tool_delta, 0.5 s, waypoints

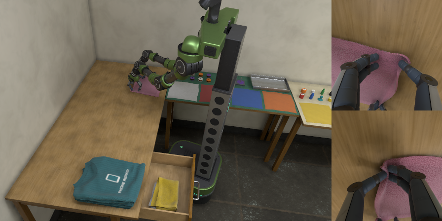R -154 1336 2011, 7 100 -7, 99 -8 -12, 1, tips 0 -8 141, 12 10 144, -12 10 144. L -190 1326 1809, 13 99 2, -98 13 13, 43, tips 0 35 146, 12 -25 147, -12 -25 147. Base. Camera 2113, 3 65 76, 100 -5 0

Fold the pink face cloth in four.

R500500502500500500499t500514493i500488495m500488495 L499508494491500500513t500502500i500490500m500490500
